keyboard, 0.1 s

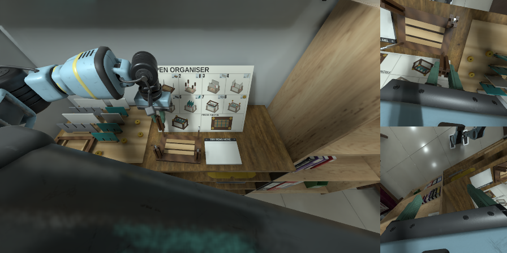R 367 184 57, 0 100 0, -97 0 26, 110. L -122 399 333, 0 100 -1, -100 0 8, 22. Base. Head 15 53. Camera 543, 0 80 60, 100 0 0

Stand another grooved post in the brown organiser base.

L> f15 s1 x22
